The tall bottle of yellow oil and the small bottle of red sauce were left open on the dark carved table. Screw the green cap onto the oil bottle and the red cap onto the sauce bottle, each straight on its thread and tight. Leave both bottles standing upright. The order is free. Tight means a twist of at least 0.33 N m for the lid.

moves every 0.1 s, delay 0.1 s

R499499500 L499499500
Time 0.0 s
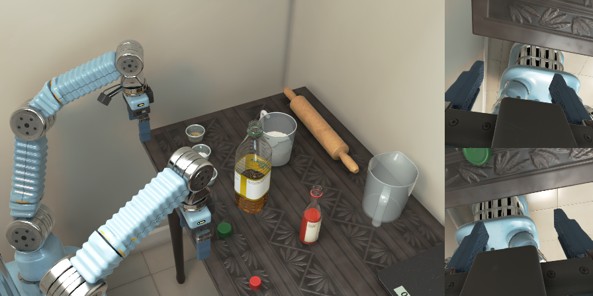C542 R481737432500600500542500409094e425711384 L439730524500600500542500409094e371712512

R499496500 L499496500
R499489500e501491501 L499489500e501491500
R499480499e500482500 L500480499e501482500
R499473499e501475501 L499473499e502475500
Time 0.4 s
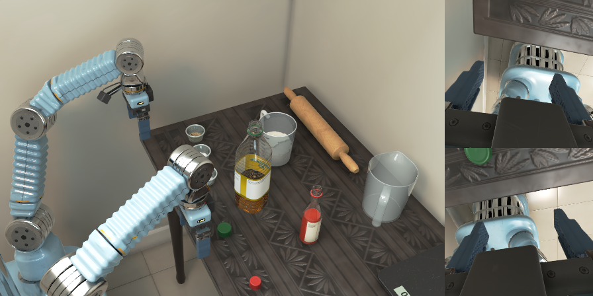C542 R481735432500600500542500409094e425711385 L439728524500600500542500409094e371711512

R500470500e502476503 L499470500e504477500
R500472500e502477502 L499472500e503477500
R499475500e501477501 L499475500e501477500
R499478499e500477499 L499478499e499477500
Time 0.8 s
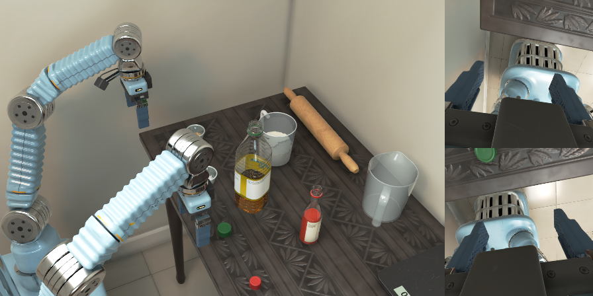C542 R481724432500600500542500409094e426701385 L439717524500600500542500409094e372702512

R499483500e499478498 L499483499e496478501
hold
hold
L500499500
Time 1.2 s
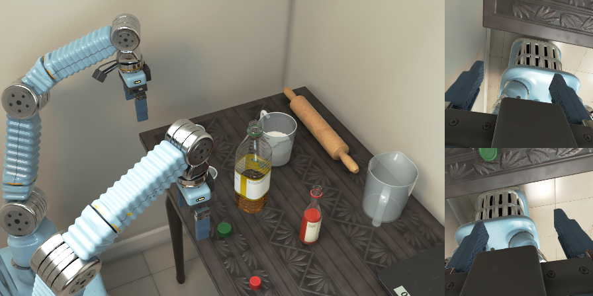C542 R481719432500600500542500409094e425693384 L439712524500600500542500409094e371693513

hold
hold
R503498498502500496500 L504501493500501499463
R507498497505499492500 L510503485501502497500
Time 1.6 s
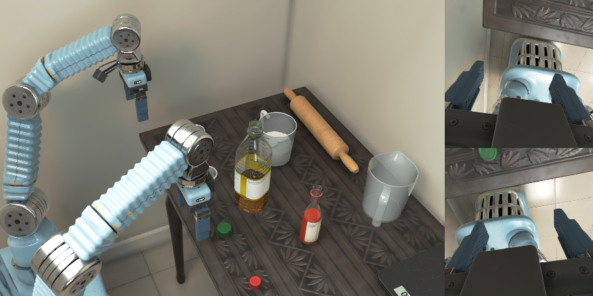C542 R481719432500600500542500409094e425693384 L439712524500600500542500409094e371694513

R514498494508499485500 L519507473501503495500
R520498493511498479500 L526510463502504494500
R524497492514498475500 L533513456502505493500
R525496491515498474500 L535514453502506492500
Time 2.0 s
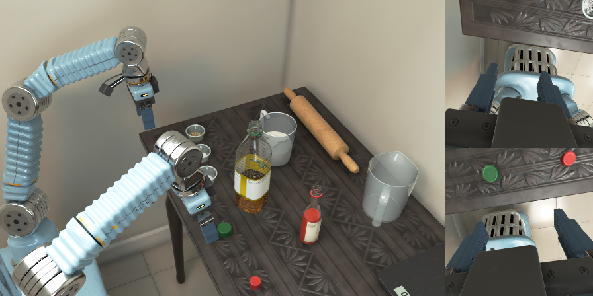C542 R487719430522597512544501410094e420693377 L447716513506600502537499407057e372693511

R526496491515498473500 L536514452502506492500
R527495491515498472500 L536514451502507492500
R526494491515498472500 L536514452502506492500
R525493491516498472500 L536514452502506492500
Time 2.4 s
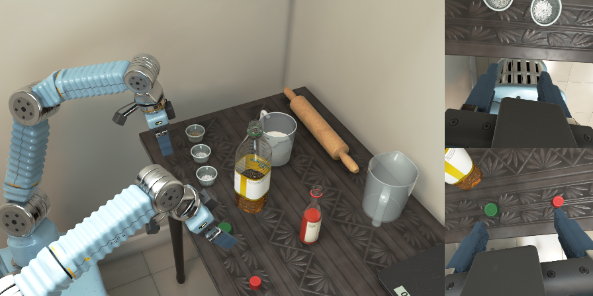C542 R498718426553579530547503412094e408694363 L462722494516599504529499404057e378694506

R524492491516498472500 L536514452502506491500
R523492491515498472500 L536514451502506491500
R522492490515498472500 L536514451501506491500
R521492490515498472500 L536514452501506492500
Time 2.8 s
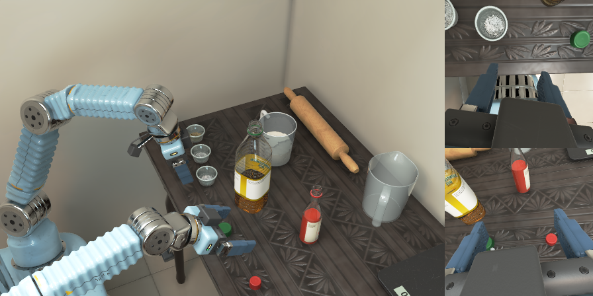C542 R508716423576547545550502414094e398698354 L476728475527596505522499402057e387695499

R520491490515498473500 L536513453502507492500
R518491491514498475500 L534513455502506492500
R513493492511499481500 L529510462501505493500
R508494495507499486500 L521508472501504494500
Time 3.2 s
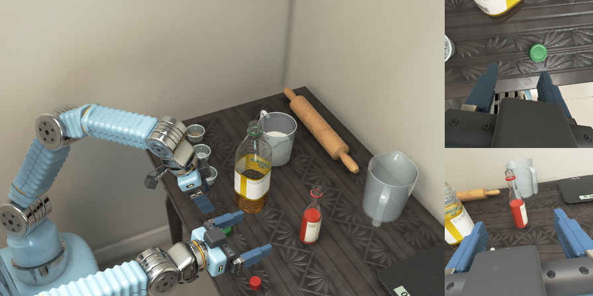C542 R516714419584510553553501415094e395700350 L489734457536593505514500401057e397699490

R503496497 L512503484
R501497499 L505500493
L501498499
hold
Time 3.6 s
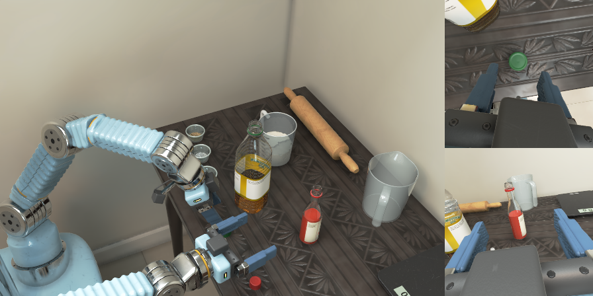C542 R517713418584500554554500416094e397700350 L494736451540591505511500401057e402702484

hold
hold
hold
hold
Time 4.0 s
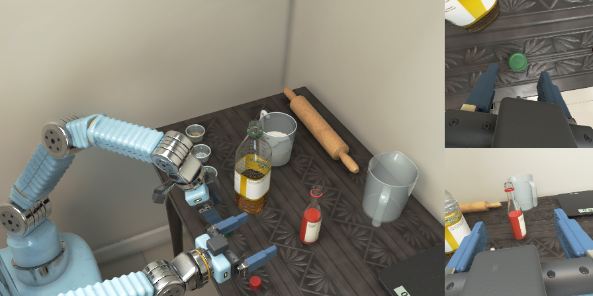C542 R517713418584500554554500416094e397700350 L494736450540591505511500401057e402702484

R498497501 L498498501
L498497501
R497497501 L498497501
hold
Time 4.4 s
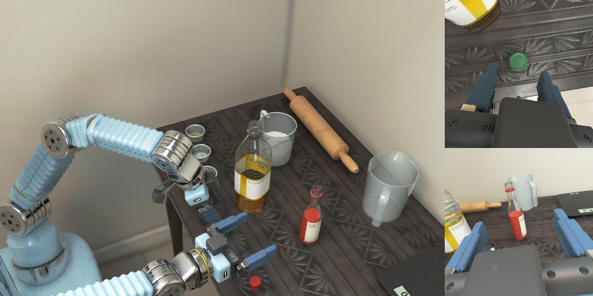C542 R517712418584501554554500416094e397700350 L494736451540591505511500401057e402701485

hold
R499498501
L499499501
L501503501
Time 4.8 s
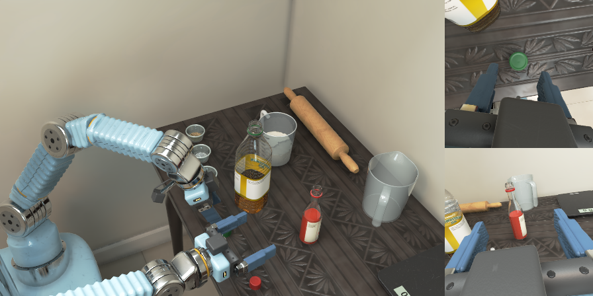C542 R517712418584501554554500416094e397700350 L494736451540591505511500401057e402701485

L504508501
L508516502
L511523502
L511526502
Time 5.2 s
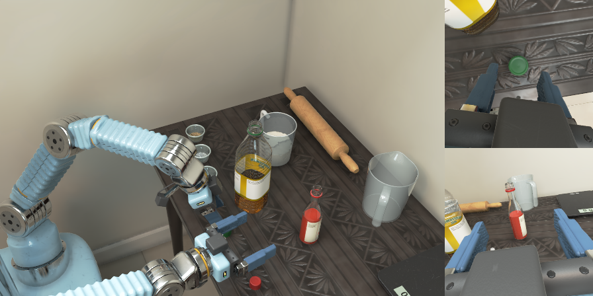C542 R517712418584501554554500416094e397700351 L496740451540592505511500401057e403702485

L511525502
R499498500501500499500 L508520502
L506515501
R499498500500500500500 L503508500
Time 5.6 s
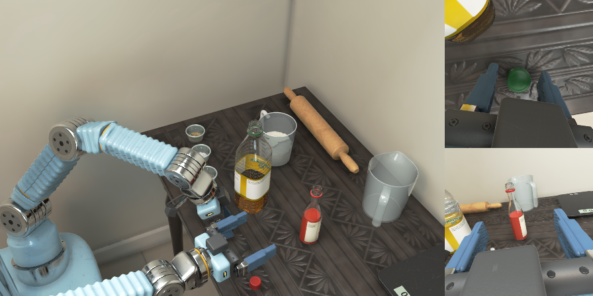C542 R517712418584500554554500416094e397700351 L501750452540592505511500401057e406704485

L501503501
R498498501 L500499501
hold
hold
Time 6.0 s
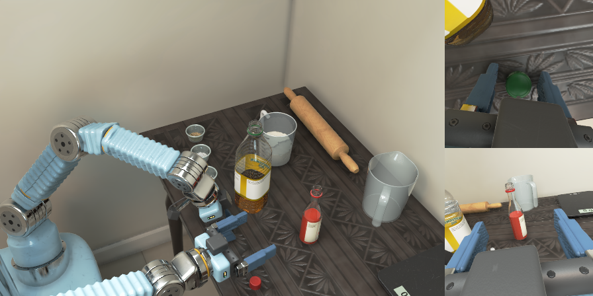C542 R517712418584500554554500416094e397700350 L501752452540591505511500401057e407705485

hold
L499498500500500499460
L499498500500500499460
L499498500500500500460
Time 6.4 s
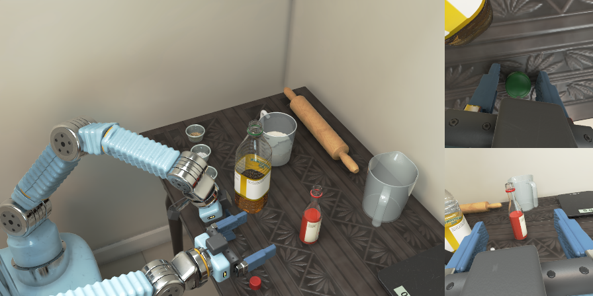C542 R517712418584500554554500416094e397700351 L502752452541591505511500401045e406705485

L499499500500500500463
hold
hold
L497496501
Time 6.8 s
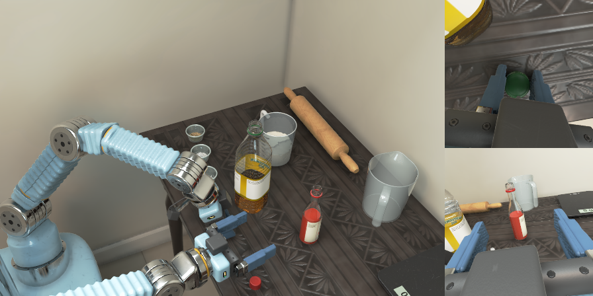C542 R517712418584500554554500416094e397700351 L502752452541591505511500401036e406705485

L494491500
R498498504500499500500 L489484502
R495499512500497500500 L481477505
R490501525500493500500 L473474513
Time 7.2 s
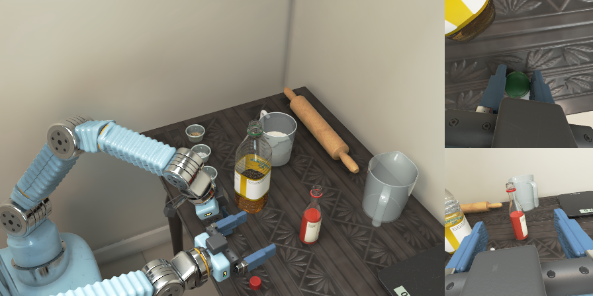C542 R517712419584500554554500416094e397700351 L499748452541591505511500401036e405703486

R484504540500489499500 L465475522
R480505551500485500500e517498504 L460478531
R477506559500483500500 L456481537
R477506558500483500500 L454483539500501501500
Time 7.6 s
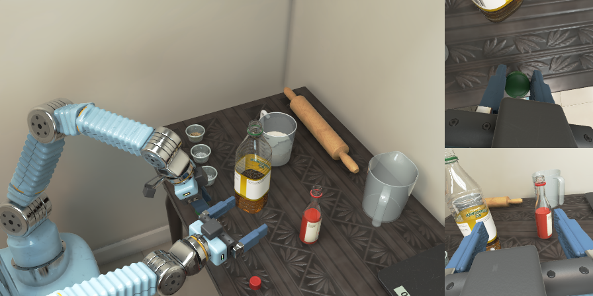C542 R511714435574500567567500426094e401700351 L486740461541591505511500401036e393697493

R477506555500484500500 L454484541
R481504544500487500500 L454484541
R487502529500491500500 L455484540
R493500516500495499500 L454484540
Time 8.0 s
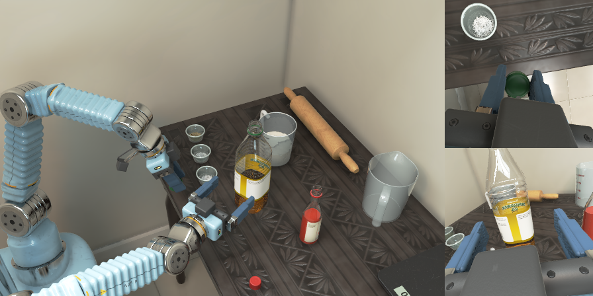C542 R504717454560500580580500440094e409698356 L468734477541591504510500400036e373692504

R496499507 L454483540
L454484541500501501500
L455483541
L455484540
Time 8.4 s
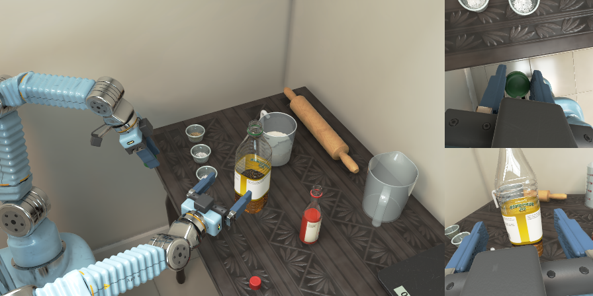C542 R503717457558500582582500442094e410697358 L451728492541591504509500400036e354692510

L455484540
L454484541
L455484540
L454483541500500500500
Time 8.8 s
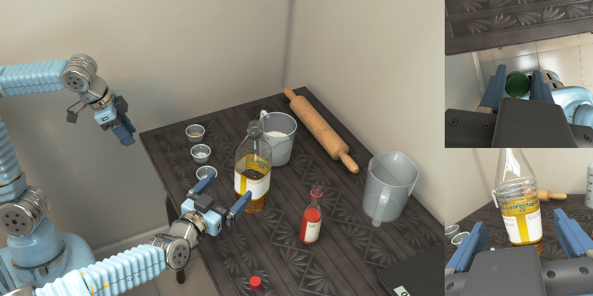C542 R503717457558500582582500442094e410697358 L434722508541591504509500400036e337695513

L455483540
L459485536
L467488530
L477491521
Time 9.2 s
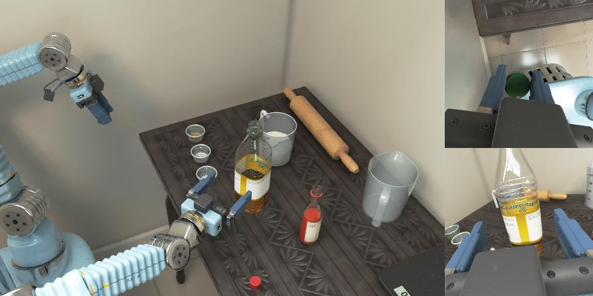C542 R503717457558500582582500442094e410697358 L417717522541591503508500400036e324699513

L487494511
L494496504
hold
L500499500500501500500
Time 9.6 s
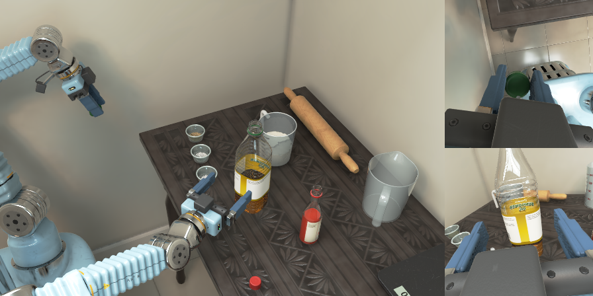C542 R503717457558500582582500442094e410697358 L413715527541591503509500400036e320701513

hold
hold
hold
hold
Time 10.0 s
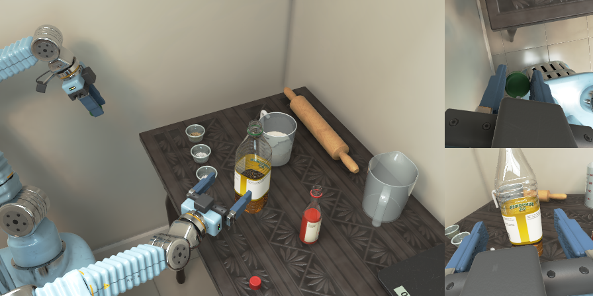C542 R503717457558500582582500442094e410697358 L413715527541591503508500400036e320701513

L499498499
R500498499 L500498498
hold
R500499499
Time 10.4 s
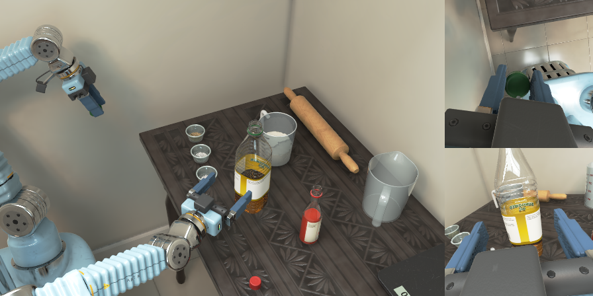C542 R503717457558500582582500442094e410697358 L413715527541591503508500400036e320701513

R499499499
hold
R500498500
R503498505
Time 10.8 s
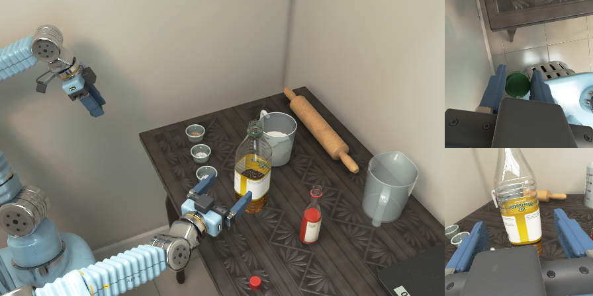C542 R503717457558500582582500442094e410697358 L413715526541591503508500400036e321701513

R507499511
R514499521
R521499530
R525499537
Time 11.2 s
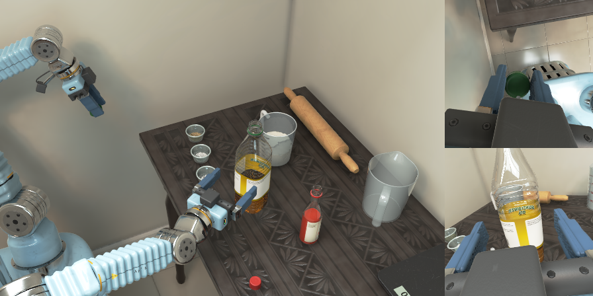C542 R507717462558500582582500442094e413695363 L413715526541591503508500400036e321701513

R526499538
R524498535
R521498529 L499499499
R515498522
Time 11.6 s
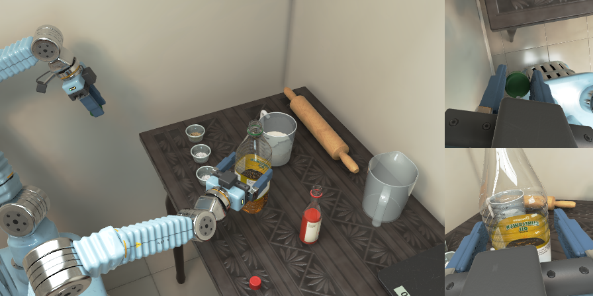C542 R517717477558500582582500442094e422693380 L413715526541591503508500400036e320701513

R509498514
R504498506
R502498502
hold
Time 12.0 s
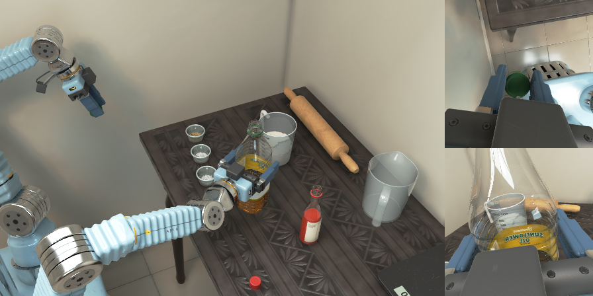C542 R521717482558500582582500442094e426693387 L413715526541591503508500400036e320701513

hold
hold
R499499499500500500495 L499498499500500500505
hold
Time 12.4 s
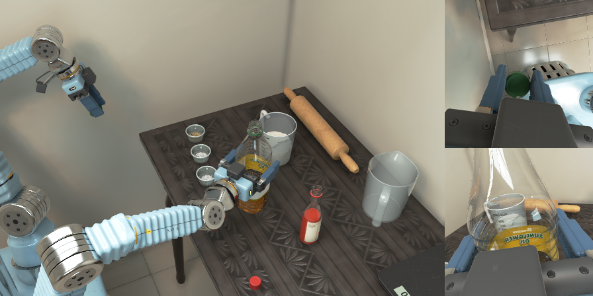C542 R521717482558500582582500442092e426693388 L413715526541591503508500400036e320701513

R499498499500500500495
hold
R499498499500500500495
hold
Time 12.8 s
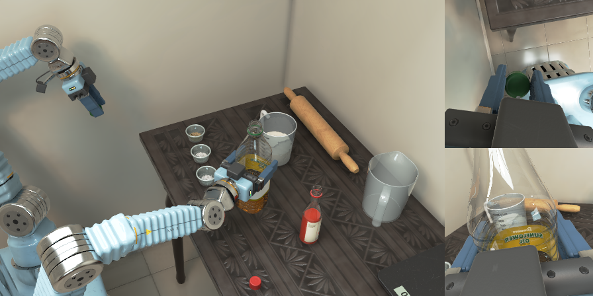C542 R521717482558500582582500442083e426693388 L413715526541591503508500400036e320701513

R499498499500500500495
R497494499
R494489498500500500495
R485481497500498500505
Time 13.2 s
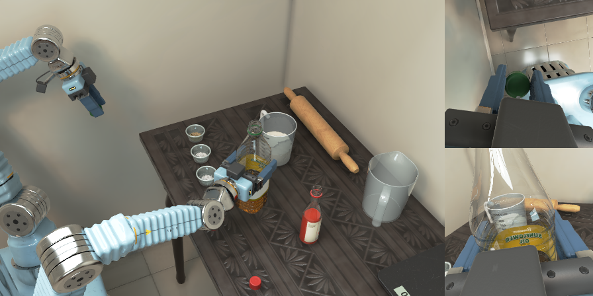C542 R520717482558500582582500442080e426693388 L413715526541591503508500400036e320701513

R475478495501496500505
R461480494501493500500
R450486492500490500505
R441492491500487499500
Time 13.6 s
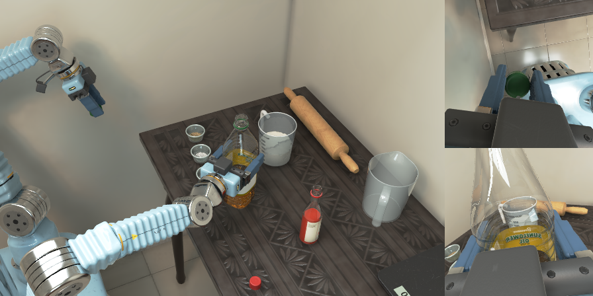C542 R509710480553500585585500447079e422693380 L413715526541591503508500400036e320701513

R437495491500486499500
R435497494500485500500
R434497498500485500500e486510467
R435498504500485500500
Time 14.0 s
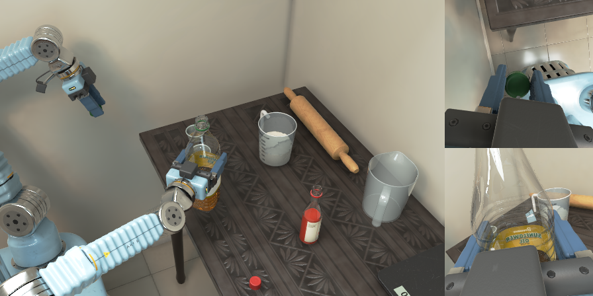C542 R485709477536500593593500464079e413695365 L413715526541591503508500400036e320701513

R435498510500484499505
R436499513500484499500
R437500515500485499500 L499499500
R441507517500485500500
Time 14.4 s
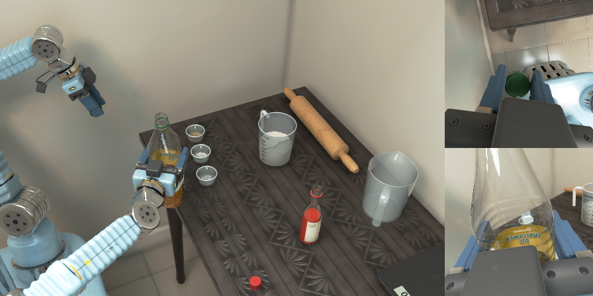C542 R461709481517500599599500483079e410698356 L413715526541591503508500400036e321701513

R448517520500485500500
R459530524500485500500
R466540527500485500500
R471546529500485500500
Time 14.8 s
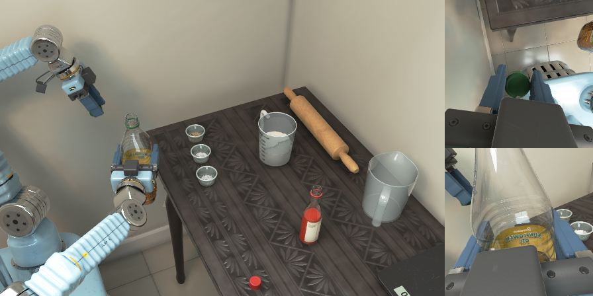C542 R442717489498500600600500502079e411697359 L413715526541591503508500400036e320701513

R473549529500485500500
R474549528499485500500
R474548528499485500500
R474546527500486499500 L500499498
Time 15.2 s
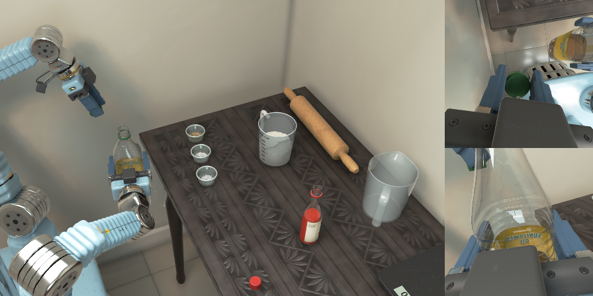C542 R432737501478500597597500522078e418692381 L413715527541591503508500400036e320701513

R474545526500486499500e517506568 L501499496
R479538520500489500500e513509557 L507499488
R484528515499491500500 L513500479
R491515508 L522502467
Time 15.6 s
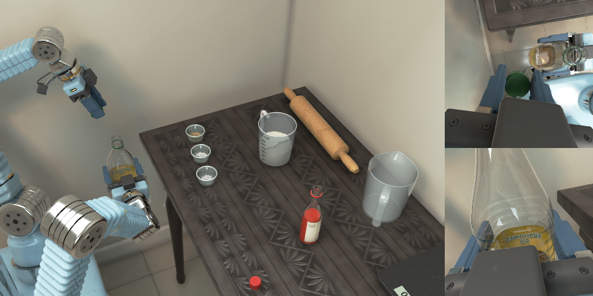C542 R423754511461499592592500539078e425693406 L415715524541591503508500400036e321700513

R496505503 L526504460
R499500499500500500500 L526506460
L521507467500500500500
R500498499 L514506478
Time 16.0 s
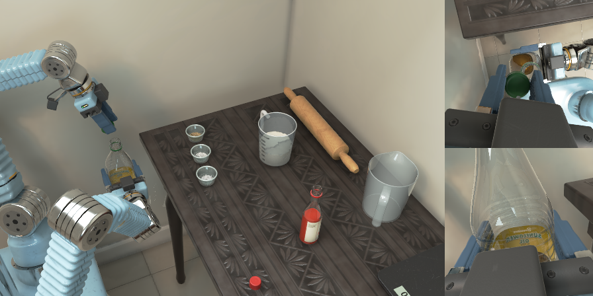C542 R422757512459500591591500541078e426695412 L424718510540591503508500400036e327698512

L507505487
hold
L500500498
hold
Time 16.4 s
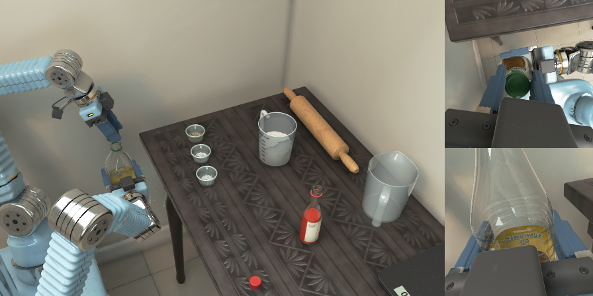C542 R422757512459500591591500541078e426695412 L427720506541591503508500400036e330696512

hold
L500499499
L501500499
L502502499
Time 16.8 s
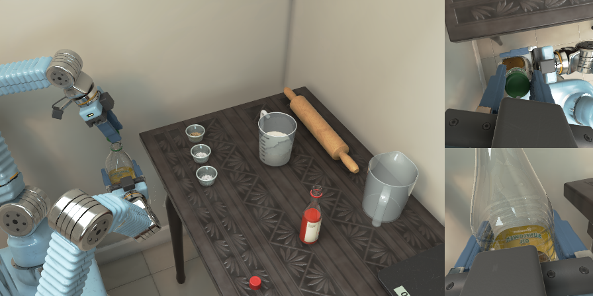C542 R422757512459500591591500541078e426695412 L427720506541591503508500400036e330696512

L502504499
L501504499
L500505499
L499505499
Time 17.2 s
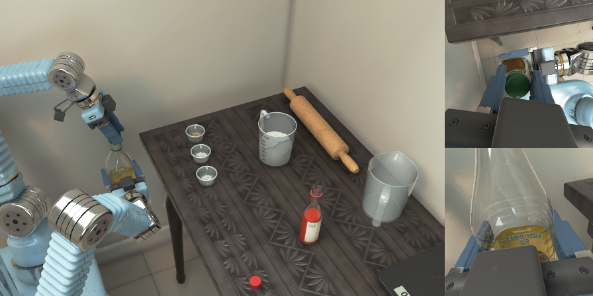C542 R422757512459500591591500541078e426695412 L428722506540591503508500400036e330696512

L499505499
L499504499
L500504499
L500505499
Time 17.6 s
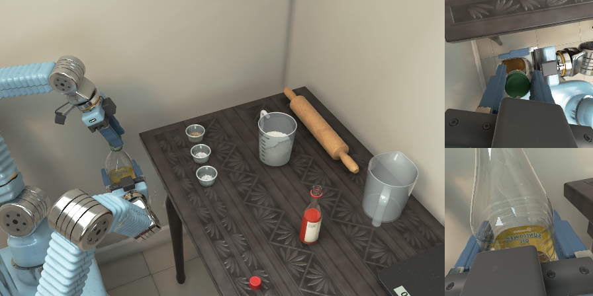C542 R422757512459500591591500541078e426695412 L428725506541591503508500400036e329697512

L499505499
L499504499
L499498499
R500497499
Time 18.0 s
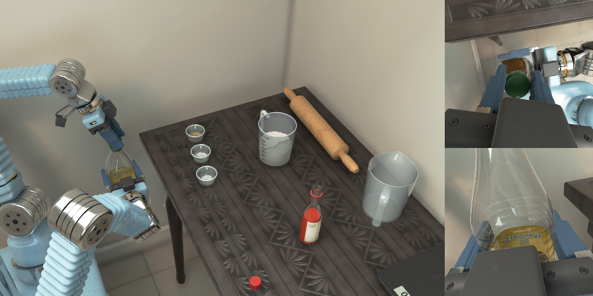C542 R422757512459500591591500541079e426695412 L428726506541591503508500400036e328697512

hold
hold
hold
hold
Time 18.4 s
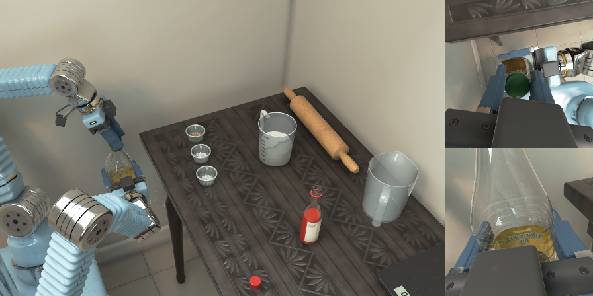C542 R422757512459500591591500541079e426695412 L428726506541591503508500400036e329697512

L499499499500500500516
hold
hold
hold
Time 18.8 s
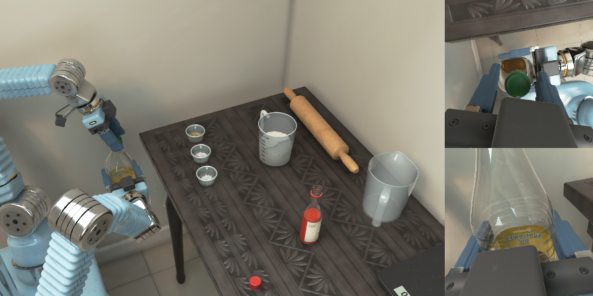C542 R422757512459500591591500541079e426695412 L428726506541591503508500400052e328697512

hold
L498500498499500510500
L494503498498500525500
L493504499495488532500
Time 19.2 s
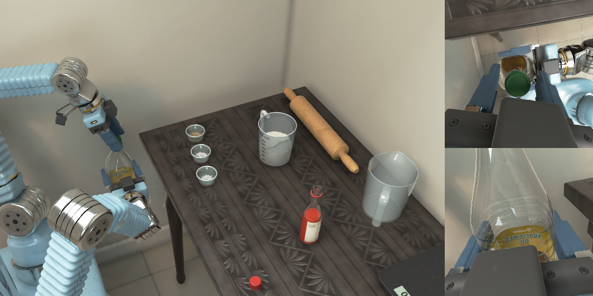C542 R422757512459500591591500541078e426695412 L427726506534594502508500400052e330696512

L493502499493468528500
L495500499494450517500
L497499499497441508500
L498499499499438503500
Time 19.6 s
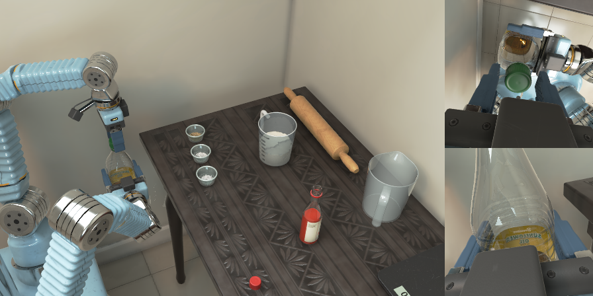C542 R422757512459500591591500541078e426695412 L425728506501600500552499415052e348693512

L499499499500437501500
L500499499500437500500
L500499499500437500500
L499498499500437500500
